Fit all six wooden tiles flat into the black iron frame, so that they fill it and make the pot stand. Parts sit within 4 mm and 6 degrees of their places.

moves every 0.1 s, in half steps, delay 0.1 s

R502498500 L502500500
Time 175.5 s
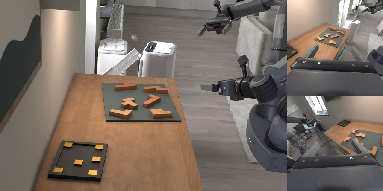C523 R586621724454528415419527552110e665574723 L572634595457531585589500545110e657573573

B501500496
B504499487
B508498474
B512497462
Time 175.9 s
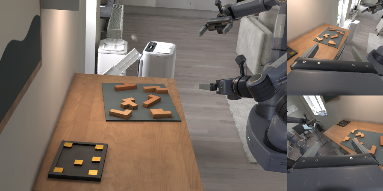C523 R587621726452528417421527555110e665574724 L570634598459531586590500543110e655573574

B515496451
R500500500 B518494440
B520494432
B521493427
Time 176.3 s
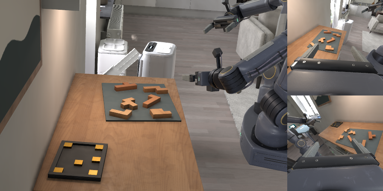C523 R595621741440528425430527566110e671574726 L558634617473531591596500528110e639573579

B522493422
B522493425
L502498499 B522493425
B521493430
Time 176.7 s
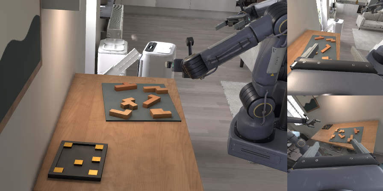C523 R610621760424528441447528580110e681574728 L546634647494531595600500506110e617573592

B519494434
B517495443
B513496454
B510497466
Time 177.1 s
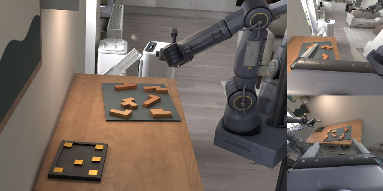C523 R625621773415528456463528589110e689574728 L541634674512531594599500487110e600573607

B506499478
B503500491
hold
hold
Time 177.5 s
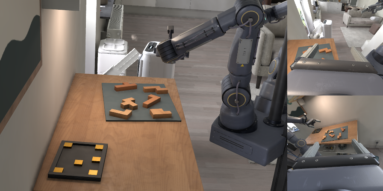C523 R630621776412528460468528591110e692574728 L541634682517531594598500482110e595573613

hold
hold
E507500
E529500
E561500
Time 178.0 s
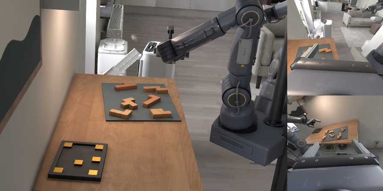C523 R630621776412528460468528591110e692574728 L541634682517531594598500482110e595573613

E595500
E622500
E636500
E638500
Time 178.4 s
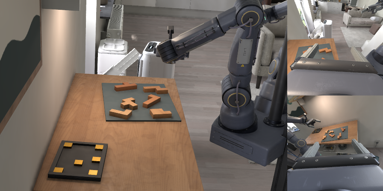C523 R630621776412528460468528591110e692574728 L541634682517531594598500482110e595573613

E625500
E598500
E563500
hold
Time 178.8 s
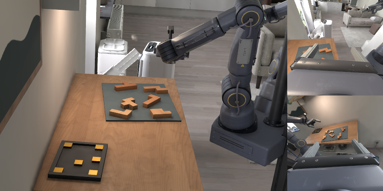C523 R630621776412528460468528591110e692574728 L541634682517531594598500482110e595573613

hold
hold
hold
hold
hold
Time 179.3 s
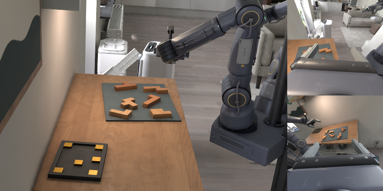C523 R630621776412528460468528591110e692574728 L541634682517531594598500482110e595573613

hold
L500502500500502502500
L500508500497506504500
L497516504494514509500
L495528507491522515500
L492540511489530520500
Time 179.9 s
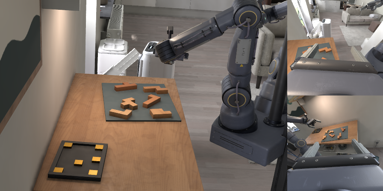C523 R630621776412528460468528591110e692574728 L541636682521534592597503477110e592573613

L489552514488538526500
L489564518485548532500
L488574522482554536500e418516543
L486582526481562539500e419518564
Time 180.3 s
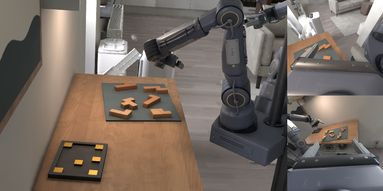C523 R630621776412528460468528591110e692574728 L538647685538547580585517450110e577575616

L485588530479572543500e423520583
L483590530479574543500e434524592
L481582529481574541500e451524597
L479576531481576541500e466524606
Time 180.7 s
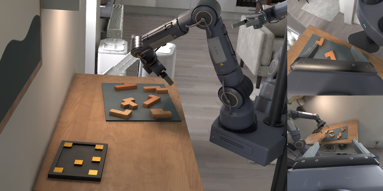C523 R629621776412528460468528591110e692574728 L535665691553571547542527413110e561580632

L474566532481576539500e480524608
L474554532482572536500e495524603
L474542532483566532500e507524592
L476532533485558528500e515522583
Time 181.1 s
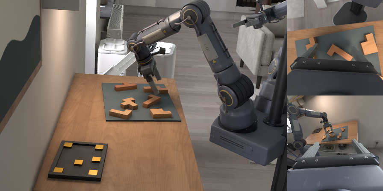C523 R630621776412528460468528591110e692574728 L529680698545589508483517403110e556585655

L481520527488546522500e516516565
L487512520491534517500e515512547
L492506513494520511500
L497502506497508504500
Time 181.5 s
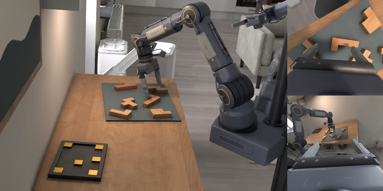C523 R630621776412528460468528591110e692574728 L525685705528595485447502415110e559589669

hold
L501498496500500500500
L501498496
hold
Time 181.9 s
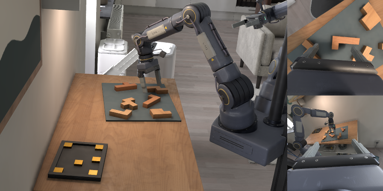C523 R630621776412528460468528591110e692574728 L524686706526595482443500418110e560590671

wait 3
L503498496
hold
L500498498
hold
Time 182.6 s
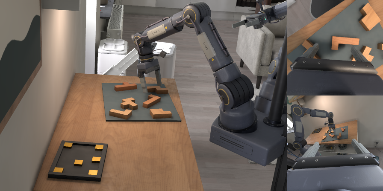C523 R630621776412528460468528591110e692574728 L525685706526595483444500417110e560589671

L500502498500500500460
L500508498500500500460
L500516498500500500460
L500526498
L500530498
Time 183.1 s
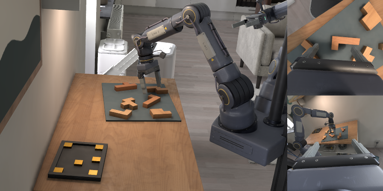C523 R630621776412528460468528591110e692574728 L524687706526595482444500417110e559590671

L503530496500500500460
L502524498502500502460
L500516498
L500508498500500500500
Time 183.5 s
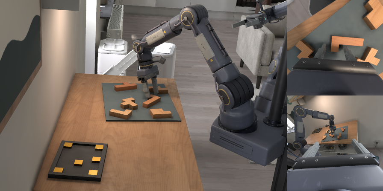C523 R630621776412528460468528591110e692574728 L525694705525595482444500417052e558592673

L500504498
hold
hold
L500498498500500500473
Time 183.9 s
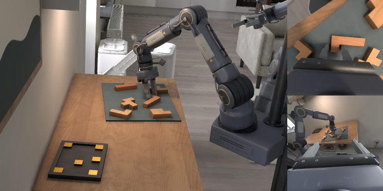C523 R630621776412528460468528591110e692574728 L524695705525595482444500417041e557593674

hold
hold
hold
hold
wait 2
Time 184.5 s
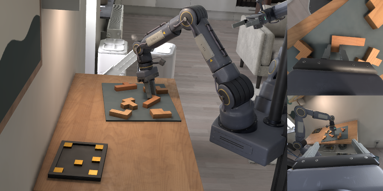C523 R630621776412528460468528591110e692574728 L524695705525595482444500417026e557593674

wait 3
L500492498
L500482498
L500464498
L499450496500498500500
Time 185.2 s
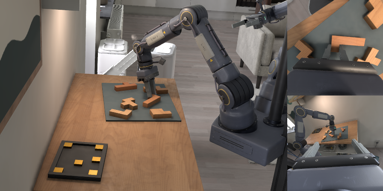C523 R630621776412528460468528591110e692574728 L524693705525595482444500417026e558592673

L496454485500490500500
L492468474500482500500
L486482463500474500500
L479492454500468500500
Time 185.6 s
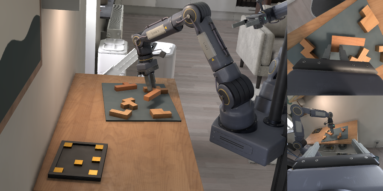C523 R630621776412528460468528591110e692574728 L523685703526595484449500414026e559589669

L478498452500464500500
L476500449500462500500
L478500450500462500500
L476498449500462500500
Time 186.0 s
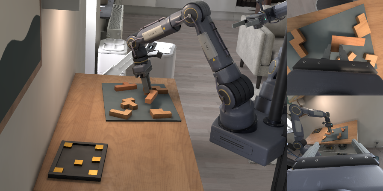C523 R630621776412528460468528591110e692574728 L519684693530595492473500404026e558587662

L478498450500462500500
L476498447500462500500
L478500452500464500500
L476500449500462500500
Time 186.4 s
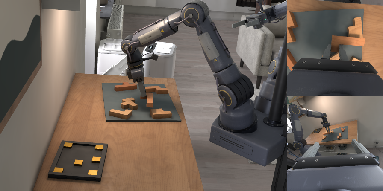C523 R630621776412528460468528591110e692574728 L514684682531595500501500400026e556586656

L476498449500462500500
L476498449500464500500
L476498449500462500500
L476498449500462500500
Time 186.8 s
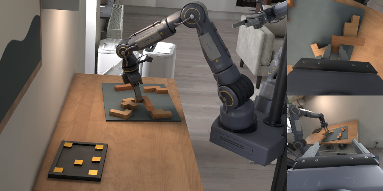C523 R630621776412528460468528591110e692574728 L508684672530595509529500404026e555585651

L476498449500462502500e494502489
L474498449500462502500
L476498449500464500500
L474500449500462500500
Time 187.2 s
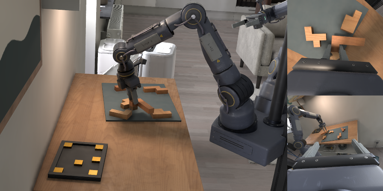C523 R630621776412528460468528591110e692574728 L503684661525595517555500417026e553586648

L474500449500462500500
L476498449500464500500
L476498449500462500500
L474498449500462500500
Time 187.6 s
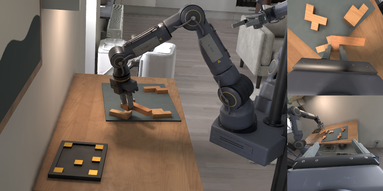C523 R630621776412528460468528591110e692574728 L497684650520595524576500435026e551587644

L474500449500462500500
L476500449500464500500
L474498449500464500500
L474498447500462500500
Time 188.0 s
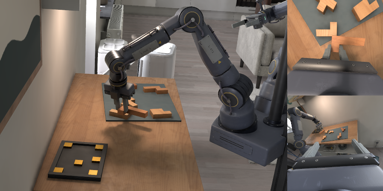C523 R630621776412528460468528591110e692574728 L491684640513595528591500459026e548588641

L474498449500462502500
L474498449500462502500
L474498447500462500500
L474498447500462500500
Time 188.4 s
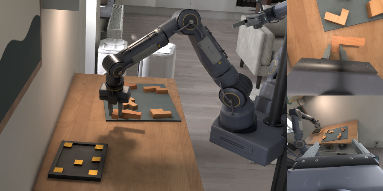C523 R630621775412528460468528591110e692574728 L485684629504595531599500486026e546591638

L474500449500464500500
L474498447500462500500
L475498445500462500500
L475498445500462502500
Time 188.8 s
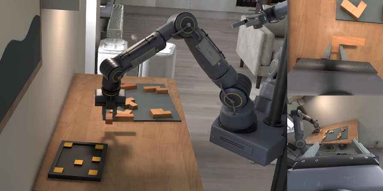C523 R629621776412528460468528591110e692574728 L479684617496595531599500514026e542594635

L474500447500462502500
L474498447500462500500
L474498447500462500500e479522492
L477498445500462500500e481524491
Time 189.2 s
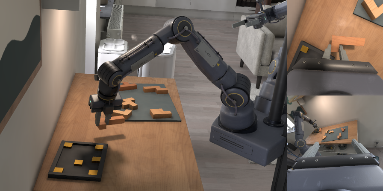C523 R630621775412528460468528591110e692574728 L473684606487595528591500542026e539598632

L477498445500462502500e484522487
L475498443500462502500
L474496447500464502500
L475498445500462500500
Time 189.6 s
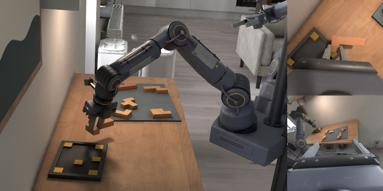C523 R629621775412528460468528591110e692574728 L467684594479595524576500565026e535603629

L477498445500462500500
L477498443500462500500
L477498445500462502500
L477498445500462502500
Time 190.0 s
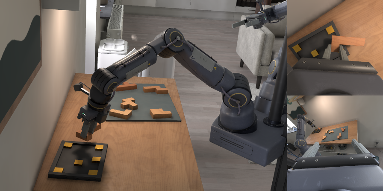C523 R629621775413528460468528591110e692574728 L462684582474595517554500584026e531608625

L477498445500462500500
L477498445500462500500
L477498445500464502500
L479498446500464502500
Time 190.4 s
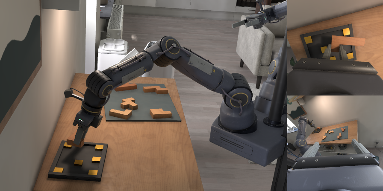C523 R629621775413528460468528591110e692574728 L456684571471595509528500596026e528615620

L483498455500470500500
L485500465500476500500
L493506479500486500500
L500512490500494502500
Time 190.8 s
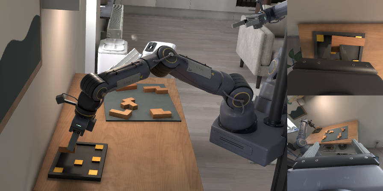C523 R629621775413528460468528591110e692574728 L452685561469595502506500600026e526622614

L500518498500498502500
L502522500
L502520500
L502514500
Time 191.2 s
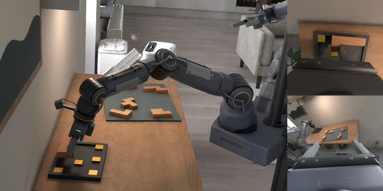C523 R629621775413528460468528591110e692574728 L451689560469595501503500600026e526624613

L502508500
L504504501
L502502500
L502500500
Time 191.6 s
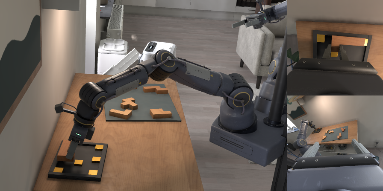C523 R629621775413528460468528591110e692574728 L451692560469595501503500600026e525625613

hold
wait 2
L502498500
hold
L504496503
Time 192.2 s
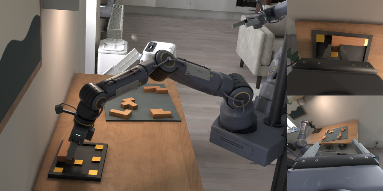C523 R629621775413528460468528591110e692574728 L451692560469595501503500600026e525625613

L504496503
hold
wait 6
L502498498
L502500498
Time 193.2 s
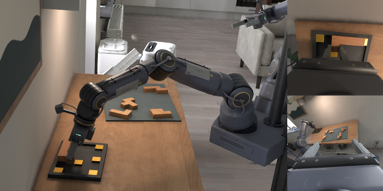C523 R629621775413528460468528591110e692574728 L451692560469595501503500600026e525625614

L502504498
L502506498
L502506498
L502506500
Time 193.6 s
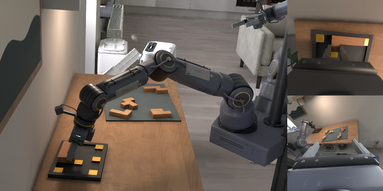C523 R629621775413528460468528591110e692574728 L451693560469595501503500600026e525626613

L502506500
L502506500
L502504500
hold
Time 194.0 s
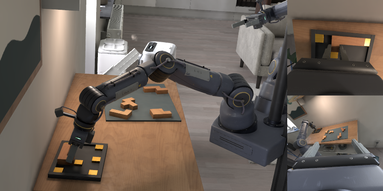C523 R629621775413528460468528591110e692574728 L451695560469595501503500600026e525627613

hold
L502500500500500500510
L502500500500500500507
hold
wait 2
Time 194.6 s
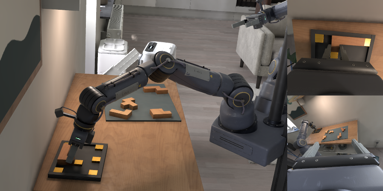C523 R629621775413528460468528591110e692574728 L451695560469595501503500600033e525627613

hold
L502494498
L502488498
L504474503
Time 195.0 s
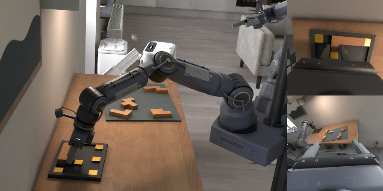C523 R629621775413528460468528591110e692574728 L451695560469595501503500600033e525627613

L504454511500502500500e502482512
L509448530500506498500
L515456557501510496500
L521470581499512496500
